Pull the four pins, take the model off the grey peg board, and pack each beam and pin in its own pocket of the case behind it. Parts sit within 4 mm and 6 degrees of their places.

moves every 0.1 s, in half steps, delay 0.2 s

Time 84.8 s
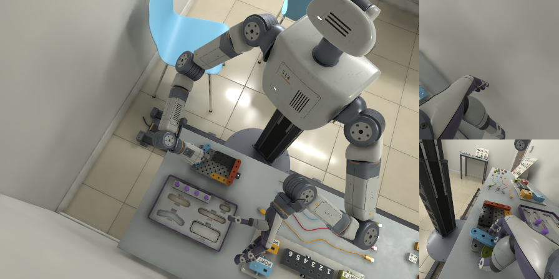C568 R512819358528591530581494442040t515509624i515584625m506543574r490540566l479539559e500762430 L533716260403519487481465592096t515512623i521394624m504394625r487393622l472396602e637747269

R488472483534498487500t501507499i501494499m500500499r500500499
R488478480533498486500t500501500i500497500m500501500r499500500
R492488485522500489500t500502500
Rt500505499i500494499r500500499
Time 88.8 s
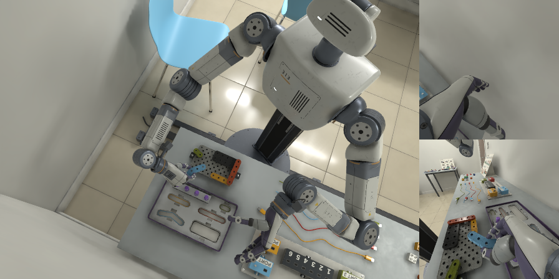C568 R502806330555576535553500415010t516529624i516564625m507545563r490542556l478542551e496755404 L533716260403519487481465592096t515512623i521394624m504394625r487393622l472396602e637747269

R472502446500542500500
R472504446500542500500
R472504446499540502500
R472506446499540502500
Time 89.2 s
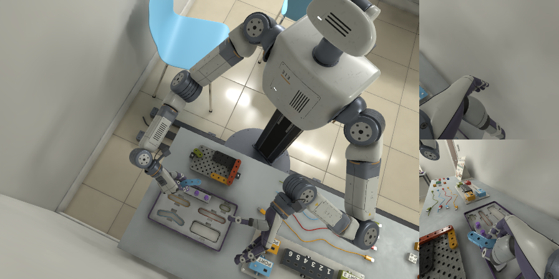C568 R496806318563576517526500404010t516529624i516564625m507545563r490542556l478542551e496755402 L533716260403519487481465592096t515512623i521394624m504394625r487393622l472396602e637747269

R475510445500542500500e504504495
R474512447500542500500
R474514447499542502500
R474518447499542502500
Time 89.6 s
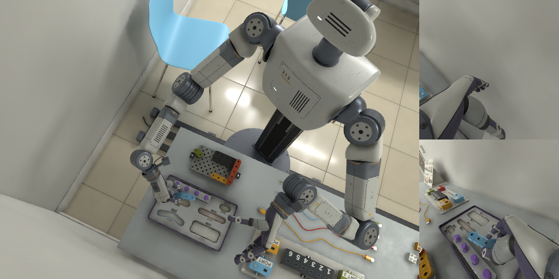C568 R491807308565576501501500400010t516529624i516564625m507545563r490542556l478542551e498755400 L533716260403519487481465592096t515512623i521394624m504394625r487393622l472396602e637747269

R475524448500540500500
R477530452500536500500
R484534463499528502500
R491536477499518502500
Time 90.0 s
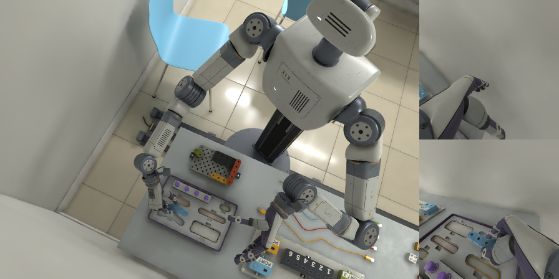C568 R485811295562576481469501405010t516529624i516564625m507545563r490542556l478542551e500757397 L533716260403519487481465592096t515512623i521394624m504394625r487393622l472396602e637747269

R495528488502510501500
hold
hold
R500500500
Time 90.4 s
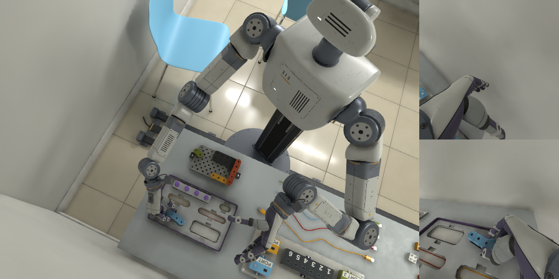C568 R483818290559576474458501409010t516529624i516564625m507545563r490542556l478542551e504758392 L533716260403519487481465592096t515512623i521394624m504394625r487393622l472396602e637747269

hold
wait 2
R500506500499500502500
R499512502
R499514502498502499500
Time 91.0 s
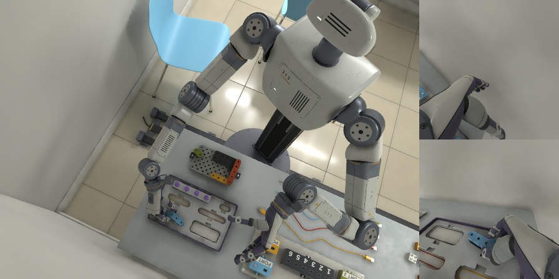C568 R483818290559577473458500409010t516529624i516564625m507545563r490542556l478542551e504757392 L533716260403519487481465592096t515512623i521394624m504394625r487393622l472396602e637747269

R499512502t501508498i501491498
R500510500t500503499i500497499
Rt500499500i500501500
Rt500497500i500503500
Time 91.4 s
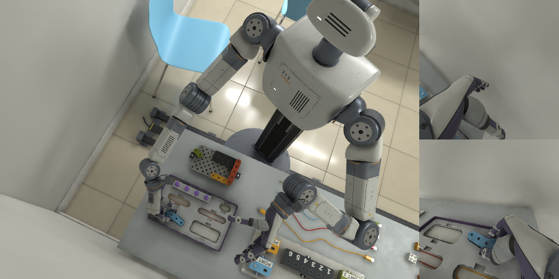C568 R482820290558576472457500410010t516529624i516564626m507545563r490542556l478542551e505758391 L533716260403519487481465592096t515512623i521394624m504394625r487393622l472396602e637747269

R500498500t500497500i500503500
R500494500
R502494501m500499504r500498502l500499501
R502496501m500498507r500498506l501498505
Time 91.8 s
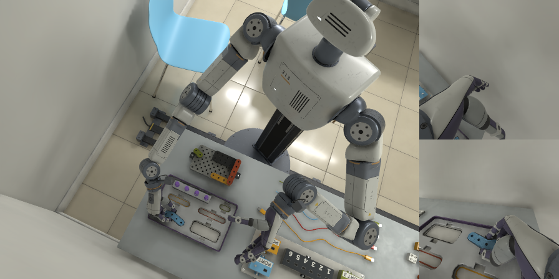C568 R482821290558576472457500410015t516526624i515568626m507545563r490542556l478542551e505758390 L533716260403519487481465592096t515512623i521394624m504394625r487393622l472396602e637747269

Rm500498507l500499503
Rm500500503l501499505
Rm500500502r500500502l501499504
Rm500500502r500500502
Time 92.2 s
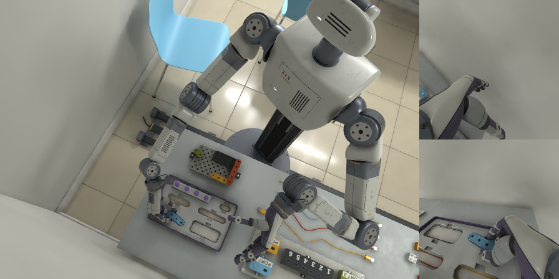C568 R483820290558576472457500410015t516525624i515568626m507543570r490540561l478540555e505758391 L533716260403519487481465592096t515512623i521394624m504394625r487393622l472396602e637747269

R500492500r500500502l500500502
R502478501500498500500m499500502r500500502l500500501
R511466506500492500500m499500502r500500502
R521462515500484500500
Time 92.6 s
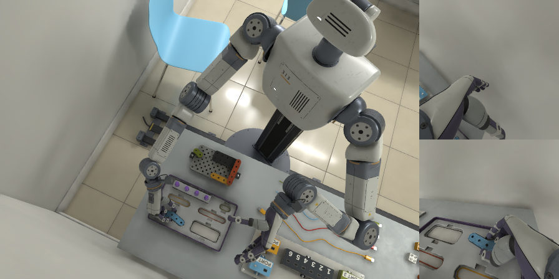C568 R483819290558576472457500410015t516525624i515568626m507543572r490540564l478539559e505758392 L533716260403519487481465592096t515512623i521394624m504394625r487393622l472396602e637747269

R535466524500474500500m500501502
R547472531500466500500m500501501
R554478535500462500500t500496500i500503500
R557480534501460498500e490496512
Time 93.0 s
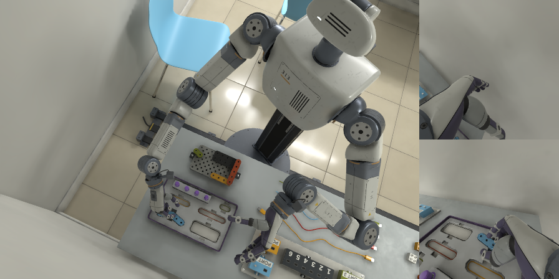C568 R488812294561577481470500405015t516525624i515569626m506543574r490540566l478539559e502758397 L533716260403519487481465592096t515512623i521394624m504394625r487393622l472396602e637747269

R557484534500460497500e492494506
R556488536500458497500
R560492537500458497500
R559492536501458498500
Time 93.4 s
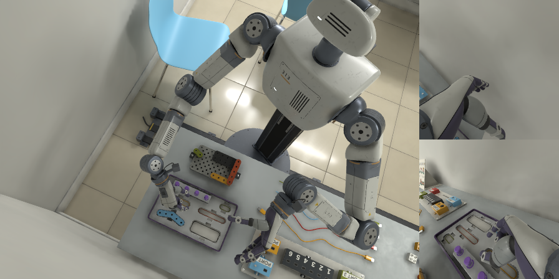C568 R500808302565576498498500400021t515522624i516571626m506544574r490540566l479539559e500758400 L533716260403519487481465592096t515512623i521394624m504394625r487393622l472396602e637747269

R559494536501458498500
R557494534501460498500
R559496536501460498500
R559498536500458500500
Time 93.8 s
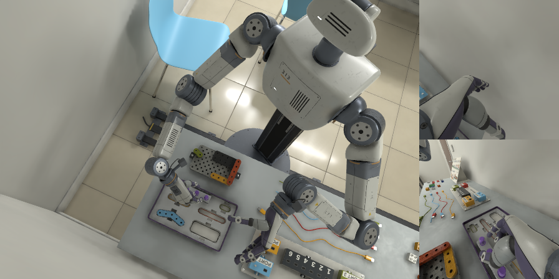C568 R512807311563576518527500404021t515522624i516571626m506544574r490540566l479539559e501758400 L533716260403519487481465592096t515512623i521394624m504394625r487393622l472396602e637747269

R562500535500458500500
R560500537501460498500
R560502537501460498500
R560504537501458498500e507500485
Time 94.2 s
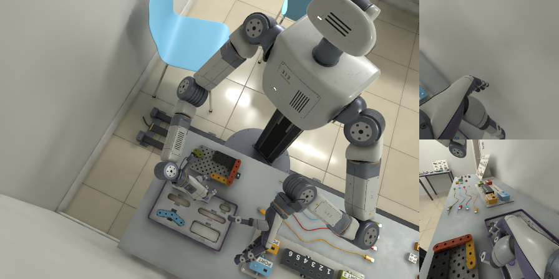C568 R523806318556576533551500414021t515522624i516571626m506544574r490540566l479539559e502759398 L533716260403519487481465592096t515512623i521394624m504394625r487393622l472396602e637747269

R562506535501458498500
R560508537503460500500
R557510534503462500500
R554512532501466498500
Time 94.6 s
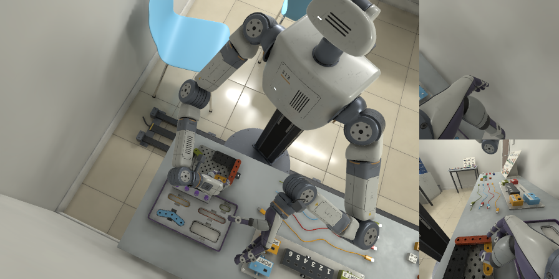C568 R536807327543575551576500435021t515522624i516571626m506544574r490540566l479539559e504760396 L533716260403519487481465592096t515512623i521394624m504394625r487393622l472396602e637747269

R544514526500472500500
R530518520500480500500
R515514510500488500500
R506508505
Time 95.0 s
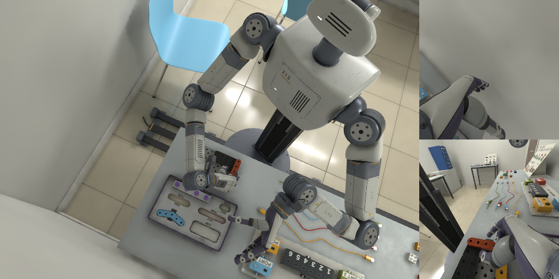C568 R545809333531575559588501453021t515522624i516571626m506544574r490540566l479539559e508762393 L533716260403519487481465592096t515512623i521394624m504394625r487393622l472396602e637747269

hold
hold
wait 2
R505510497
R508522496501500498500
